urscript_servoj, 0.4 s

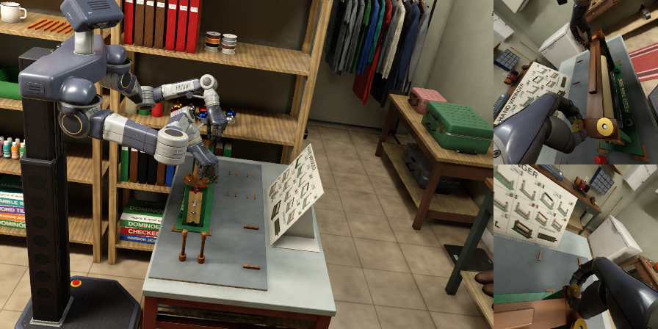R joints 12 86 -97 97 52 -100 115, 479 -32 232, 0 0 -100, 87 -49 0, 18, tips 12 31 123, 23 62 124, 6 65 124, -10 43 56, -22 42 51. L joints 68 58 -62 86 84 -89 -52, 479 316 233, 0 0 -100, -50 86 0, 17, tips 20 -31 124, 24 -63 125, 6 -63 124, -10 -43 56, -22 -42 51. Torso joints 667. Base. Camera 512 -1580 1114, 6 89 -46, 99 0 14
servoj([0.2062, 1.5048, -1.6856, 1.7013, 0.9035, -1.7445, 2.0017]) # right
rq_move(207) # right
set_thumb([0.012, 0.031, 0.123]) # right
set_index([0.023, 0.062, 0.124]) # right
set_middle([0.006, 0.065, 0.124]) # right
set_ring([-0.010, 0.043, 0.056]) # right
set_little([-0.022, 0.042, 0.051]) # right
servoj([1.1885, 1.0194, -1.0814, 1.4993, 1.4663, -1.5538, -0.9006]) # left
rq_move(210) # left
set_thumb([0.020, -0.031, 0.124]) # left
set_index([0.024, -0.063, 0.125]) # left
set_middle([0.006, -0.063, 0.124]) # left
set_ring([-0.010, -0.043, 0.056]) # left
set_little([-0.022, -0.042, 0.051]) # left
set_torso([0.667])
set_base([0.000, 0.000, 0.0000])

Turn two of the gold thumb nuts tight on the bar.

servoj([0.2049, 1.5045, -1.6838, 1.6992, 0.9063, -1.7509, 2.0066]) # right
rq_move(205) # right
set_thumb([0.012, 0.030, 0.123]) # right
set_index([0.023, 0.064, 0.124]) # right
set_middle([0.006, 0.066, 0.124]) # right
set_ring([-0.011, 0.043, 0.056]) # right
servoj([1.1861, 1.0217, -1.0808, 1.4981, 1.4697, -1.5562, -0.9046]) # left
rq_move(207) # left
set_thumb([0.020, -0.030, 0.124]) # left
set_index([0.024, -0.066, 0.125]) # left
set_middle([0.005, -0.064, 0.125]) # left
set_little([-0.021, -0.041, 0.051]) # left
set_base([0.000, 0.000, -0.0005])
